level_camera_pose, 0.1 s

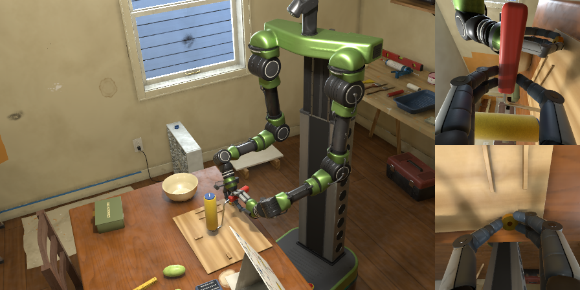R -44 1377 1753, 0 100 -1, -44 0 90, 17, tips 0 -16 143, 12 18 146, -12 19 146. L -24 1272 1647, -68 -3 73, -2 100 2, 23, tips 0 20 144, 12 -20 146, -12 -20 146. Base. Camera 2166, -4 51 86, 100 8 0
R489844688500600499456500590017t500500500i500500500m500500500 L494818662432497573498600502023t500500500i500500500m500500500 B500500500

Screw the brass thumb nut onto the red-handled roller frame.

R489842688499600500455500589002t500518493i500482493m500480492 L494818662432497573498600502009t500472487i500524490m500523491
